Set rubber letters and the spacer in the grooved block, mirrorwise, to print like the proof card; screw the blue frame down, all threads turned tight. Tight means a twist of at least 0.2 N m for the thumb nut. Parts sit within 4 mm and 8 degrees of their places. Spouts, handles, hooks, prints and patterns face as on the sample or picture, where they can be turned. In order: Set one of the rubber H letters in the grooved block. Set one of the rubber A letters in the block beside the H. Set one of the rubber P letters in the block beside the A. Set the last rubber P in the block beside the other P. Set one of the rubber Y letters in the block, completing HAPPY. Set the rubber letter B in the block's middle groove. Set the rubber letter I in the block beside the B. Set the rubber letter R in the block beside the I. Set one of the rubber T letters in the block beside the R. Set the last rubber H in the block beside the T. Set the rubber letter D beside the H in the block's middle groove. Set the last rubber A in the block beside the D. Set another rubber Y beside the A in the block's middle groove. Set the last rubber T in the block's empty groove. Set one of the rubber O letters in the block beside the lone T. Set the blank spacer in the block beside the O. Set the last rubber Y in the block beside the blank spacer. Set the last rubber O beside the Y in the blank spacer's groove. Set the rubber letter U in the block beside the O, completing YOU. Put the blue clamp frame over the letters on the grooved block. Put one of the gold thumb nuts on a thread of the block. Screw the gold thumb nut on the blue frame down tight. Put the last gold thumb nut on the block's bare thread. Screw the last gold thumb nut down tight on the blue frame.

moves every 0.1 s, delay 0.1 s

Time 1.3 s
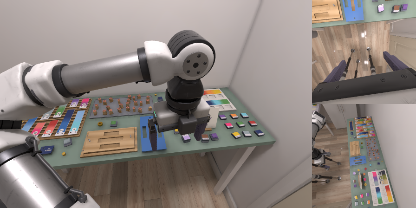C540 R508583308500600500596500526110e423545291 E485540

hold
B504502500
B515508500
B528516500
B540523500
B547527500
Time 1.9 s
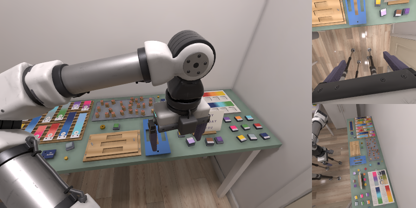C540 R508583308500600501596500526110e424545290 E485540

B549527501
B544524501
B536520500
B523513500
B509505500
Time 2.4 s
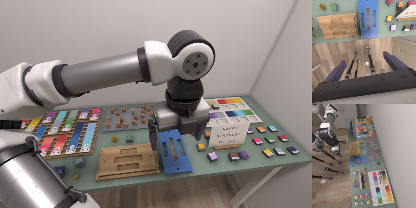C540 R508583308500600500596500526110e424545290 E485540

hold
hold
hold
hold
hold
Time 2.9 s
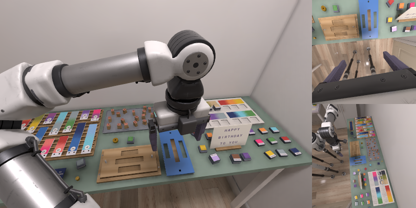C540 R508583308500600500596500526110e423545291 E485540

hold
E502506
E506521
E510534
E510534
hold
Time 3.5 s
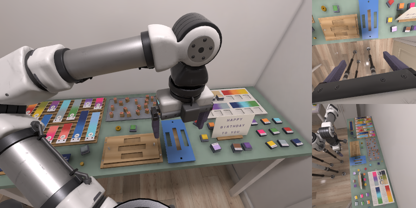C545 R510581309500600500597500524110e424543294 E486545

hold
hold
hold
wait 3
R497502507
R494505516
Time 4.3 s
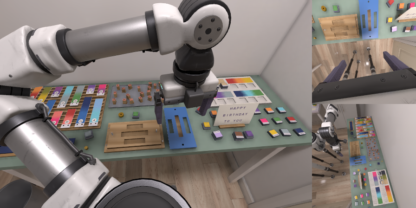C548 R512580309500600500598500522110e425542296 E487548

R488510529
R484513541
R481515548500499500500
R480516550e496516504
R480517550e498511503
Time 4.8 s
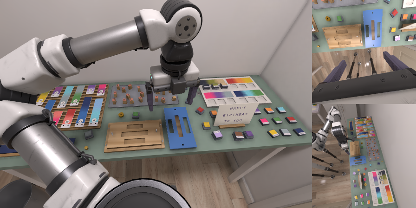C548 R505585326500600500597500523110e423550298 E487548

R479517550e500498499
R479516551501499500500e502498502
R479515551e504505508
R480516552
R480516552
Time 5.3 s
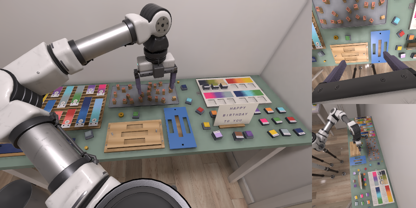C548 R493594353500600499597500524110e423553300 E487548

R480516551501499501500
R480516551
R480516551
R480516551
R480515550501499500500
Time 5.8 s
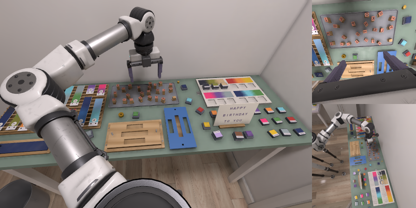C548 R482603380500600499597500525110e430559310 E487548

R482514546
R487511535
R492506523
R496502511
hold
